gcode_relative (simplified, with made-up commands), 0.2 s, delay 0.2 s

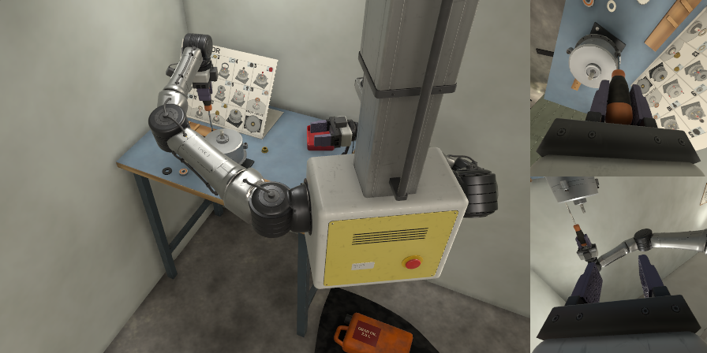R 452 63 1008, -3 100 0, -100 -3 0, 56. L 633 406 1070, 0 0 -100, 99 -14 0, 29. Base. Camera -668 272 1922, 72 -3 -69, -8 -100 -4

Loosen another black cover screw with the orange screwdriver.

T2 G91 G1 X-1.2 Y-1.0 Z0.1 A0.1 B0.0 C24.7 S23.0
